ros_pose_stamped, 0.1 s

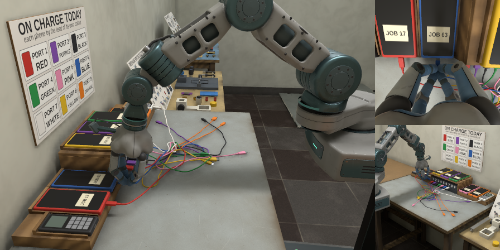R 669 199 54, 18 -2 -98, -65 -75 -10, 0, tips 0 -12 159, 14 0 158, 0 7 159, -9 0 159. Base. Camera 433 862 530, 11 -90 -42, -99 -12 0
pose: {position: {x: 0.6690, y: 0.1986, z: 0.0539}, orientation: {x: -0.932, y: 0.350, z: -0.087, w: 0.019}}
gripper: {position: 0.0004}
thumb: {thumb_x: 0.0000, thumb_y: -0.0123, thumb_z: 0.1587}
index: {index_x: 0.0143, index_y: 0.0000, index_z: 0.1581}
middle: {middle_x: 0.0000, middle_y: 0.0072, middle_z: 0.1587}
ring: {ring_x: -0.0092, ring_y: 0.0000, ring_z: 0.1593}
base: {forward: 0.0000, left: 0.0000, turn_left: 0.000}

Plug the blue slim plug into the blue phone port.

pose: {position: {x: 0.6712, y: 0.1990, z: 0.0544}, orientation: {x: -0.932, y: 0.351, z: -0.089, w: 0.021}}
gripper: {position: 0.0000}
thumb: {thumb_x: 0.0000, thumb_y: 0.0153, thumb_z: 0.1402}
index: {index_x: -0.0231, index_y: 0.0000, index_z: 0.1306}
middle: {middle_x: 0.0000, middle_y: -0.0303, middle_z: 0.1282}
ring: {ring_x: 0.0302, ring_y: 0.0000, ring_z: 0.1278}
